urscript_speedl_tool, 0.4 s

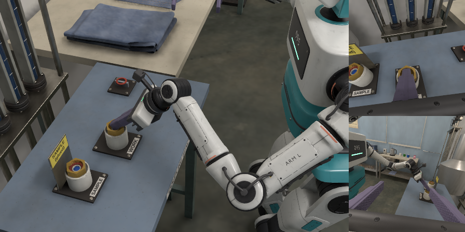R 63 653 1152, -12 20 -97, -99 0 12, 128. L -177 852 831, -68 70 22, 31 0 95, 0. Camera 940, 0 70 71, 100 1 0

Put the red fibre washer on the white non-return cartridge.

speedl(in_tool([-0.069, 0.080, 0.042, -0.33, -0.14, 0.16]), a=5) # right
rq_move(80) # right
speedl(in_tool([0.105, -0.064, -0.079, -0.25, -0.01, 0.26]), a=5) # left
rq_move(175) # left
